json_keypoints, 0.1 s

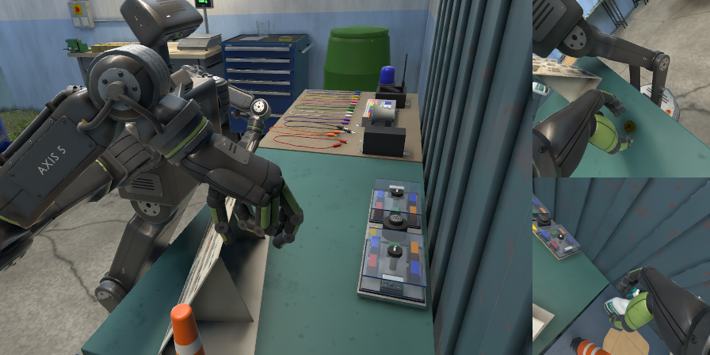R 401 -419 383, 0 0 -100, 97 26 0, 46, tips 15 16 124, 24 77 126, 6 77 125, -10 40 66, -21 39 59. L 68 345 49, 1 0 -100, 27 96 0, 43, tips 15 -18 124, 24 -76 125, 6 -76 125, -10 -40 67, -21 -39 60. Base. Camera 543 -759 660, -30 83 -48, 95 31 -5
{"right": {"points": [401.0, -418.6, 503.0, 369.5, -427.5, 382.9, 433.1, -410.3, 383.0], "thumb": [15.0, 16.4, 124.3], "index": [23.5, 77.2, 125.6], "middle": [5.9, 77.3, 125.2], "ring": [-10.0, 40.0, 66.1], "little": [-21.0, 39.0, 59.4]}, "left": {"points": [66.9, 345.8, 169.0, 76.4, 375.8, 49.0, 59.6, 315.2, 49.0], "thumb": [14.9, -18.1, 124.2], "index": [23.7, -76.0, 125.3], "middle": [6.2, -75.9, 125.1], "ring": [-9.6, -40.5, 66.6], "little": [-21.3, -39.1, 60.0]}, "base": [0.0, 0.0, 0.000]}

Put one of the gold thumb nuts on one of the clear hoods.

{"right": {"points": [400.9, -418.7, 502.9, 369.4, -427.6, 382.9, 433.0, -410.5, 383.0], "thumb": [15.1, 15.6, 124.3], "index": [23.6, 77.3, 125.6], "ring": [-10.1, 40.3, 65.8], "little": [-20.7, 39.0, 59.6]}, "left": {"points": [67.3, 344.4, 165.6, 77.2, 374.4, 45.6, 59.8, 313.9, 45.6], "thumb": [15.0, -18.3, 124.3], "index": [23.6, -75.9, 126.0], "middle": [6.2, -76.0, 125.0], "ring": [-9.6, -40.4, 66.7], "little": [-21.1, -39.1, 60.1]}, "base": [0.1, 0.1, 0.000]}
